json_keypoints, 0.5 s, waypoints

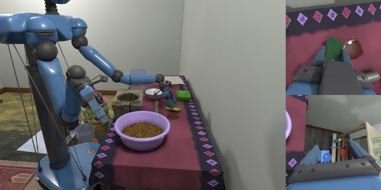R 451 -508 288, 60 -47 -65, 9 -76 64, 94. L 776 144 50, 50 -19 -85, -36 -93 0, 50. Camera 667 -1120 638, -9 92 -38, 100 9 0
{"right": {"points": [379.3, -451.4, 365.6, 445.7, -465.1, 251.4, 456.4, -551.6, 324.8]}, "left": {"points": [716.4, 166.9, 152.0, 763.2, 111.2, 50.3, 788.5, 176.4, 50.3]}}

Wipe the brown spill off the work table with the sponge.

{"right": {"points": [379.2, -450.9, 365.7, 445.6, -464.7, 251.5, 456.3, -551.1, 325.0]}, "left": {"points": [716.3, 165.3, 142.6, 763.8, 110.7, 40.9, 788.1, 175.0, 40.9]}}
